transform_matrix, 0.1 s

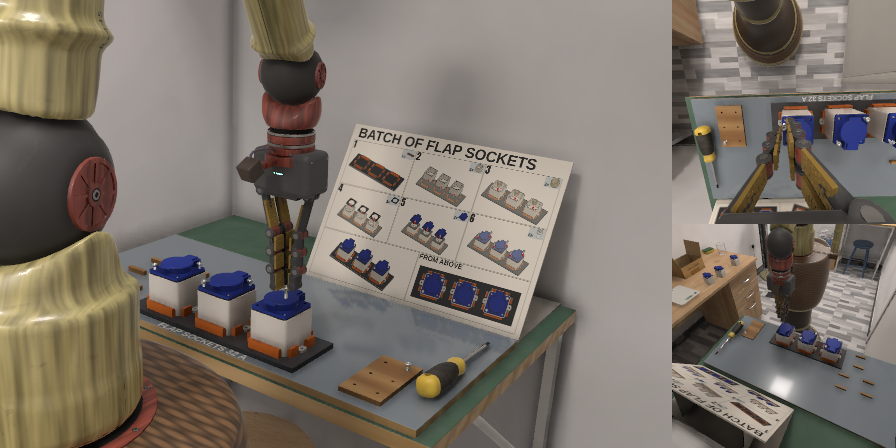R 511 119 141, 0 -1 -100, -1 100 -1, 8. Camera -309 -507 559, 79 53 -31, 57 -82 5
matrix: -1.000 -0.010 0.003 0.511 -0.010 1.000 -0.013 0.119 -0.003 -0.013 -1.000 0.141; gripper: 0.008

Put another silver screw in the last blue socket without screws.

matrix: -1.000 -0.010 0.000 0.512 -0.010 1.000 -0.003 0.155 0.000 -0.003 -1.000 0.146; gripper: 0.005
